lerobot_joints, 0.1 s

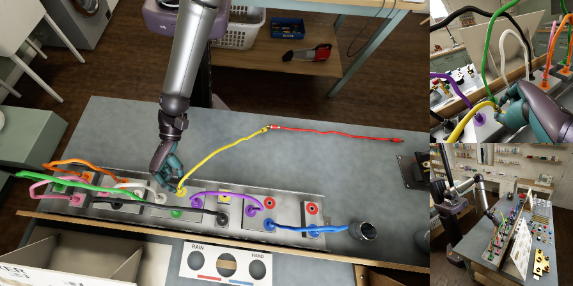R joints -34 62 -28 106 7 -36 88, 647 101 948, 54 50 -67, 68 -73 0, 3, tips 15 34 124, 17 57 125, 7 45 62, -10 43 55, -22 42 50. Torso joints 803. Base. Camera 751 219 1506, -41 -5 -91, -13 99 1
{"j1.pos": -34.2, "j2.pos": 61.7, "j3.pos": -28.2, "j4.pos": 106.4, "j5.pos": 7.0, "j6.pos": -36.3, "j7.pos": 88.4, "grip.pos": 3, "thumb_x.pos": 14.5, "thumb_y.pos": 33.5, "thumb_z.pos": 124.2, "index_x.pos": 17.1, "index_y.pos": 57.3, "index_z.pos": 125.2, "middle_x.pos": 6.8, "middle_y.pos": 44.9, "middle_z.pos": 62.1, "ring_x.pos": -9.8, "ring_y.pos": 42.9, "ring_z.pos": 55.3, "little_x.pos": -21.9, "little_y.pos": 42.0, "little_z.pos": 50.4, "t1.pos": 803.3, "forward.pos": 0.0, "left.pos": 0.0, "turn_left.pos": 0.0}

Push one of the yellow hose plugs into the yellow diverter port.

{"j1.pos": -34.1, "j2.pos": 61.5, "j3.pos": -28.2, "j4.pos": 106.5, "j5.pos": 6.8, "j6.pos": -36.3, "j7.pos": 88.5, "grip.pos": 0, "thumb_x.pos": 22.5, "thumb_y.pos": 61.5, "thumb_z.pos": 112.2, "index_x.pos": 20.1, "index_y.pos": 34.3, "index_z.pos": 114.2, "middle_x.pos": 6.8, "middle_y.pos": 44.9, "middle_z.pos": 62.0, "ring_x.pos": -9.9, "ring_y.pos": 43.0, "ring_z.pos": 54.9, "little_x.pos": -21.1, "little_y.pos": 41.2, "little_z.pos": 51.2, "t1.pos": 803.3, "forward.pos": 0.0, "left.pos": -0.1, "turn_left.pos": 0.0}
